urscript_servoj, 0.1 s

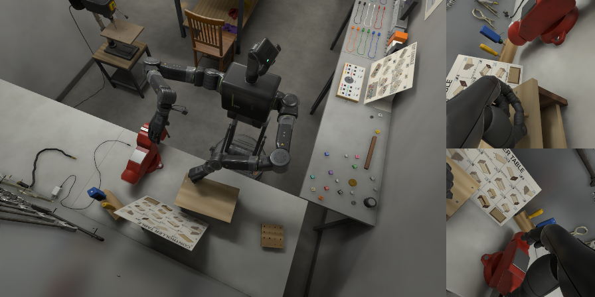R joints 122 73 -94 123 78 -89 46, 401 -329 331, 0 -17 -99, 100 0 0, 96, tips 15 -12 123, 21 105 124, 4 106 125, -13 107 121, -28 104 102. L joints 93 13 -103 89 61 -40 25, 515 -102 141, 27 1 -96, -45 89 -11, 0, tips 16 -43 105, 19 -51 107, 6 -45 63, -10 -43 56, -22 -42 51. Torso joints 370. Base. Camera 782 187 1380, -37 -17 -91, -40 92 -1
servoj([2.1215, 1.2671, -1.6379, 2.1550, 1.3652, -1.5570, 0.7960]) # right
rq_move(0) # right
set_thumb([0.015, -0.012, 0.123]) # right
set_index([0.021, 0.105, 0.124]) # right
set_middle([0.004, 0.106, 0.125]) # right
set_ring([-0.013, 0.107, 0.121]) # right
set_little([-0.028, 0.104, 0.102]) # right
servoj([1.6158, 0.2302, -1.7954, 1.5542, 1.0674, -0.6981, 0.4433]) # left
rq_move(255) # left
set_thumb([0.016, -0.043, 0.105]) # left
set_index([0.019, -0.051, 0.107]) # left
set_middle([0.006, -0.045, 0.063]) # left
set_ring([-0.010, -0.043, 0.056]) # left
set_little([-0.022, -0.042, 0.051]) # left
set_torso([0.370])
set_base([0.000, 0.000, 0.0000])

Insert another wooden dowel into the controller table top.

servoj([2.1118, 1.2707, -1.6450, 2.1638, 1.3525, -1.5473, 0.8033]) # right
rq_move(1) # right
set_thumb([0.016, -0.012, 0.123]) # right
set_index([0.021, 0.106, 0.124]) # right
set_ring([-0.013, 0.107, 0.122]) # right
set_little([-0.028, 0.105, 0.102]) # right
servoj([1.6022, 0.2306, -1.7964, 1.5514, 1.0523, -0.6979, 0.4444]) # left
set_thumb([0.020, -0.058, 0.094]) # left
set_index([0.022, -0.035, 0.095]) # left
set_middle([0.006, -0.045, 0.065]) # left
set_ring([-0.010, -0.042, 0.058]) # left
set_little([-0.022, -0.041, 0.052]) # left
set_torso([0.376])
set_base([0.000, 0.000, 0.0001])
